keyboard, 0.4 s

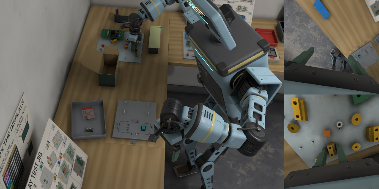R 16 1409 1808, 0 100 -1, 29 1 96, 31. L 144 1125 831, 0 100 0, -53 0 85, 110. Base. Camera 1430, 3 71 70, 100 -5 0

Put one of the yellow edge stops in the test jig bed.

R> d1 s1 x31
